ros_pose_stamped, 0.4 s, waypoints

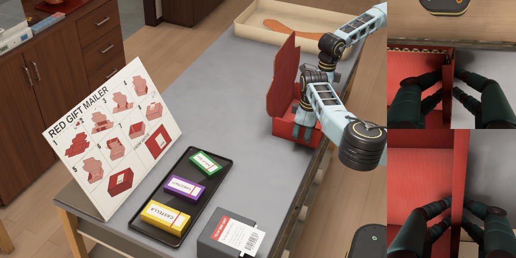R 492 -108 871, 0 6 -100, 4 -100 -6, 2, tips 18 -1 129, 19 17 130, -19 16 130, -19 -3 130. L 484 118 874, 1 -7 -100, -3 100 -7, 3, tips 19 8 128, 19 -11 128, -19 -12 128, -19 7 128. Base. Camera 311 1177 1764, 37 -67 -64, -88 -47 -1
right_pose: {position: {x: 0.4915, y: -0.1081, z: 0.8711}, orientation: {x: -0.999, y: -0.018, z: 0.002, w: 0.032}}
right_gripper: {position: 0.0023}
right_thumb: {thumb_x: 0.0185, thumb_y: -0.0014, thumb_z: 0.1288}
right_index: {index_x: 0.0186, index_y: 0.0171, index_z: 0.1298}
right_middle: {middle_x: -0.0186, middle_y: 0.0157, middle_z: 0.1300}
right_ring: {ring_x: -0.0186, ring_y: -0.0027, ring_z: 0.1299}
left_pose: {position: {x: 0.4843, y: 0.1175, z: 0.8744}, orientation: {x: -0.014, y: 0.999, z: -0.036, w: 0.002}}
left_gripper: {position: 0.0025}
left_thumb: {thumb_x: 0.0189, thumb_y: 0.0080, thumb_z: 0.1277}
left_index: {index_x: 0.0186, index_y: -0.0107, index_z: 0.1282}
left_middle: {middle_x: -0.0186, middle_y: -0.0117, middle_z: 0.1282}
left_ring: {ring_x: -0.0186, ring_y: 0.0069, ring_z: 0.1281}
base: {forward: 0.0000, left: 0.0000, turn_left: 0.000}

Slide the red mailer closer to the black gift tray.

right_pose: {position: {x: 0.4898, y: -0.1106, z: 0.8718}, orientation: {x: -0.999, y: -0.019, z: 0.000, w: 0.034}}
right_gripper: {position: 0.0000}
right_thumb: {thumb_x: 0.0184, thumb_y: 0.0237, thumb_z: 0.1098}
right_index: {index_x: 0.0186, index_y: -0.0238, index_z: 0.1006}
right_middle: {middle_x: -0.0186, middle_y: -0.0252, middle_z: 0.1000}
right_ring: {ring_x: -0.0186, ring_y: 0.0362, ring_z: 0.0926}
left_pose: {position: {x: 0.4825, y: 0.1158, z: 0.8757}, orientation: {x: -0.014, y: 0.999, z: -0.034, w: 0.002}}
left_gripper: {position: 0.0000}
left_thumb: {thumb_x: 0.0189, thumb_y: -0.0135, thumb_z: 0.1142}
left_index: {index_x: 0.0186, index_y: 0.0226, index_z: 0.1038}
left_middle: {middle_x: -0.0186, middle_y: 0.0251, middle_z: 0.1002}
left_ring: {ring_x: -0.0186, ring_y: -0.0272, ring_z: 0.1016}
base: {forward: 0.0192, left: 0.0146, turn_left: 0.000}
